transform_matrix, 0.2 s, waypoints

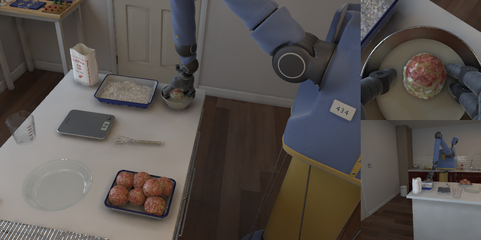R -83 -780 948, -25 -37 -90, -82 57 -1, 75, tips 0 -49 177, 15 49 178, -15 49 178. Base. Camera 1088 -60 1890, -67 -40 -62, -55 83 6
matrix: -0.517 -0.819 -0.249 -0.083 -0.733 0.573 -0.365 -0.780 0.442 -0.007 -0.897 0.948; gripper: 0.075; thumb: 0.000 -0.049 0.177; index: 0.015 0.049 0.178; middle: -0.015 0.049 0.178
base: 0.000 0.000 0.000

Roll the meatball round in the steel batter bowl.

matrix: -0.517 -0.819 -0.250 -0.086 -0.734 0.574 -0.363 -0.781 0.440 -0.004 -0.898 0.945; gripper: 0.054; thumb: 0.000 -0.041 0.177; index: 0.015 0.042 0.178; middle: -0.015 0.041 0.178
base: 0.000 0.000 0.001
